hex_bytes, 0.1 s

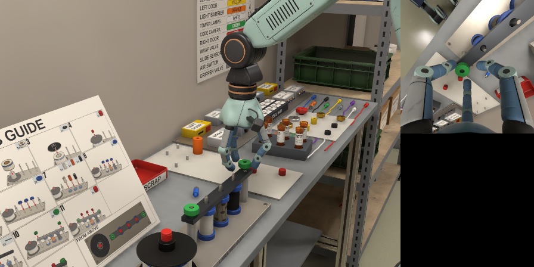R 89 432 973, 0 100 -1, -97 0 25, 43, tips 0 -32 147, 25 14 147, -24 14 146. Base. Camera 543, 0 35 94, 100 0 0

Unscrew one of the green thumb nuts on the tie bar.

800800800800800800B5080080F7F5800800800800800800800800800
